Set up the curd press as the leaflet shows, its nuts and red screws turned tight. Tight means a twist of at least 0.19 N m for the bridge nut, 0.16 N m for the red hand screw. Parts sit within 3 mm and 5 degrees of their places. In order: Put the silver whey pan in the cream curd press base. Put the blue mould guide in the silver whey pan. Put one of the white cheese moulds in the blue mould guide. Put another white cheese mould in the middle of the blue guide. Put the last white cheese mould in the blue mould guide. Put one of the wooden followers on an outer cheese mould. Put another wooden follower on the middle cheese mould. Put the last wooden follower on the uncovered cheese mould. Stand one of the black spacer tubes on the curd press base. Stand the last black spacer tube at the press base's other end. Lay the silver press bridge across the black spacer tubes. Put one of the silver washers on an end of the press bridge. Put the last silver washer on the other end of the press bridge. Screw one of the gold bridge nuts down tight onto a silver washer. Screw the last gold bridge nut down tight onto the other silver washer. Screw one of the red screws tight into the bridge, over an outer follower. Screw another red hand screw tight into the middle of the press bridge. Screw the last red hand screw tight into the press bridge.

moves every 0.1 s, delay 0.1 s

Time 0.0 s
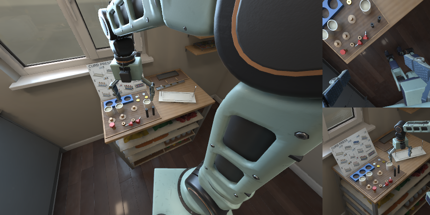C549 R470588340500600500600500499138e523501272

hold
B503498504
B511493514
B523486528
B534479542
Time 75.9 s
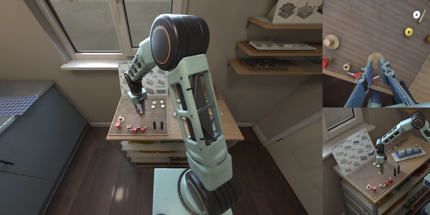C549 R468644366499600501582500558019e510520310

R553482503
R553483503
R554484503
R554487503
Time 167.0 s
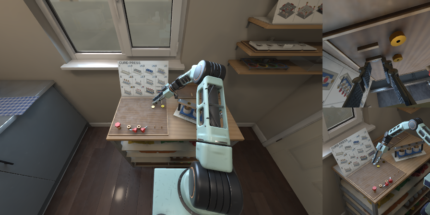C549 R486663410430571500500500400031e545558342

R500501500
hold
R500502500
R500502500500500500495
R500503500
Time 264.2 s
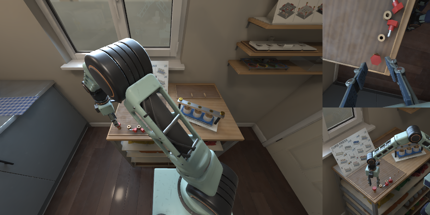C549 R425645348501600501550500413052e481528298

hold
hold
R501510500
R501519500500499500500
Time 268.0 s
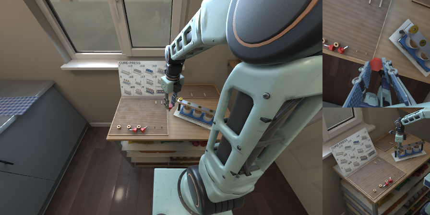C549 R515614356499600500582501558030e530502280

R553495505500467499500
R553497506500469499500
R555498506500472499500
R555501505500475500500
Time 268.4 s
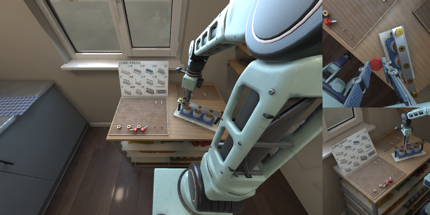C549 R538612359499600500547500588030e535502280

R553503505501476500500
R553505505501475499500
R554507506501474499500
R552509505500475499500
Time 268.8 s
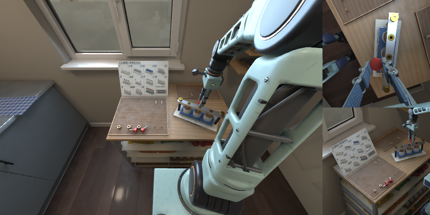C549 R562613361499600501511500599030e540504285

R545509504500477499500
R528511503501484499500
R512512502501493499500
R503508500
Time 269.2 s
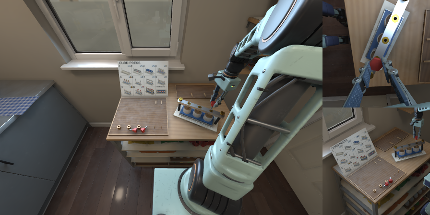C549 R581617363499600500479499598030e548507292

R500503500500499500500
hold
R500500500
hold
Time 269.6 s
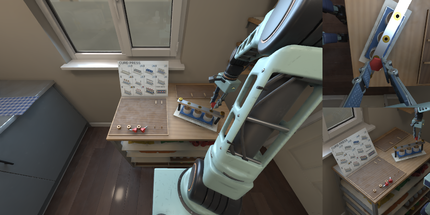C549 R581619363499600501476499597030e548508292

R501502500
R501504500
R501505500
R501505500
R501505500
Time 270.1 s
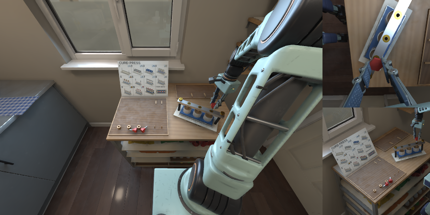C549 R582621363499600501477499597030e549508293

R502505500
R501505500
R501506500
R500506500
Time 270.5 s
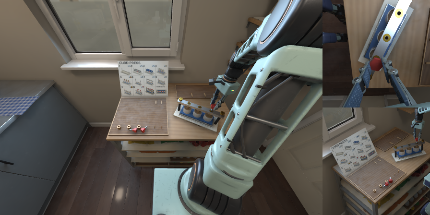C549 R582623363499600501477499597030e550509294

R500505500
R500505500
R500505500
R500500500
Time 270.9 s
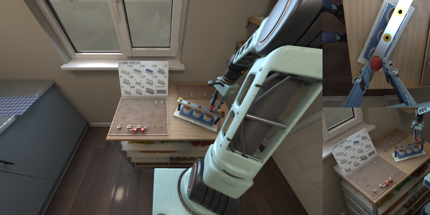C549 R583625363499600501477499597030e550509295

hold
hold
hold
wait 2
R499500500500523500500
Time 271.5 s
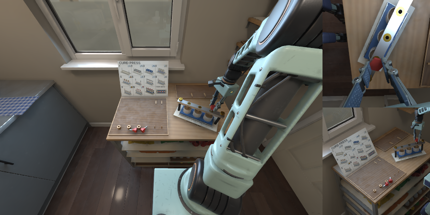C549 R583625363499600501477499597030e550509295

R499501500500545500500
R499501500499553500500
R499501500499554500500
R499501500499555500500
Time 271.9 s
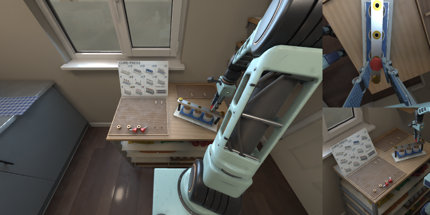C549 R583625363499600501529499596030e548509296

R500501500499554500500
R500501499499554500500
R500501499499554500500
R499501499499553501500
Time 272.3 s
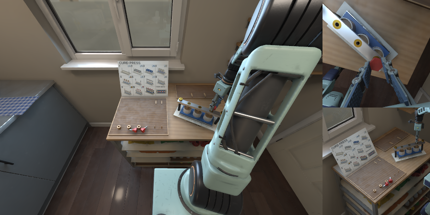C549 R583625363500600501590500543030e544510298

R500501499499554501500
R499501499499554501500
R500501499499554501500
R499501499499555501500e488504509
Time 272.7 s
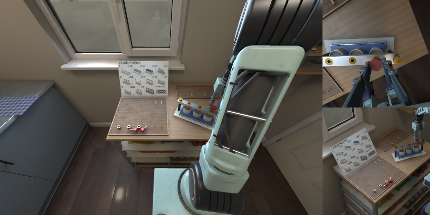C549 R583626363500600501594500466030e541510300

R499501499499555501500
R499501499500555500500
R499501499500555500500
R499501499499555501500
